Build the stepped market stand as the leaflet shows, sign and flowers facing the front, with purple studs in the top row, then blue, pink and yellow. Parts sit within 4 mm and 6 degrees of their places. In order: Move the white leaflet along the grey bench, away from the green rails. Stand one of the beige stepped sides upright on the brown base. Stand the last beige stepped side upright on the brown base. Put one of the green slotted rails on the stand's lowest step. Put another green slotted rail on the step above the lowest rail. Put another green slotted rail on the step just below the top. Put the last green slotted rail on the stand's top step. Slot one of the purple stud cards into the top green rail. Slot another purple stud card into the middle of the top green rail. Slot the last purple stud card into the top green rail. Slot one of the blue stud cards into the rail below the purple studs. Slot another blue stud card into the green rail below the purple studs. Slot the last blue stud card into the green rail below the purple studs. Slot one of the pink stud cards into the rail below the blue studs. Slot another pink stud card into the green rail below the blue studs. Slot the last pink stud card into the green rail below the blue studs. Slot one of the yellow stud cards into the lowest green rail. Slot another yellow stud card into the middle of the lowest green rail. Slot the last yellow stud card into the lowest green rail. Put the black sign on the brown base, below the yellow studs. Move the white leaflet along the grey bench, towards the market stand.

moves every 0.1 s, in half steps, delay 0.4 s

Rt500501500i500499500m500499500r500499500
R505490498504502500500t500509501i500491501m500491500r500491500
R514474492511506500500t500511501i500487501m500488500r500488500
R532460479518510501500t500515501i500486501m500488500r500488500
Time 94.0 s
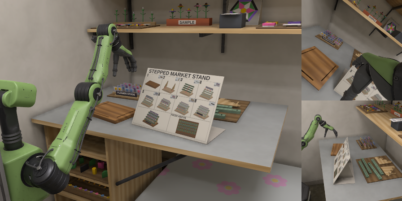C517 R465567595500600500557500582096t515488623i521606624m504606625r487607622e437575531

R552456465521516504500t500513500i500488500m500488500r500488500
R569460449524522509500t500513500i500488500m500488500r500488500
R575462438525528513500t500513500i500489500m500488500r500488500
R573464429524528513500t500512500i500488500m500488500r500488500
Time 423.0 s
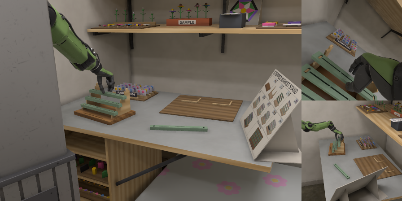C517 R436601644509600495560499580032t515524624i523571625m506571625r490540566e428542553

hold
hold
R517486504503502498500m500499500
R540476511511504495500i500499500
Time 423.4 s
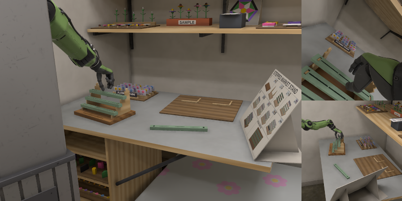C517 R436598643509600495560499580032t515524624i523571625m506571625r490540566e429538553

R566478515520506494500
R586486517526506493500
R602490516532502494500
R616492512537498496500
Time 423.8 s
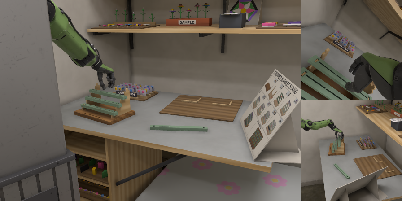C517 R438596644510599497561496579032t515524624i523571625m506570625r490540566e429537553

R620500500537492496500
R619508482534484498500
R608526458523476500500
R596538438510470501500
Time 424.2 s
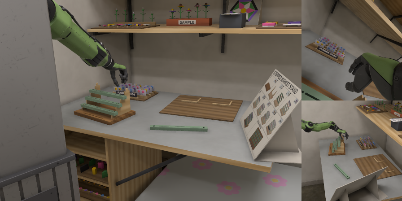C517 R458593649514597518562477575031t515524624i523570625m506570625r490540566e441537549

R582548423498472501500
R571550418489474502500
R565550412484478501500
R564546406480480498500
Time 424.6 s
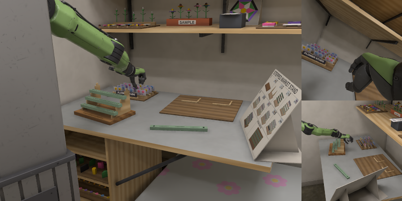C517 R483597644511591539552461576031t515524624i523570625m506570625r490540566e461535539

R564542403480482498500
R563536401478484499500
R563528401477486498500
R563522401476488496500
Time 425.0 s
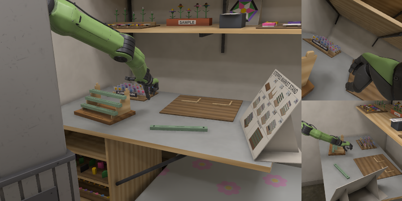C517 R498607626504594533536468588031t515524624i523570625m506570625r490540566e474531530

R564516399476488496500
R562512400478488495500
R557508410481490496500
R547508421485494495500
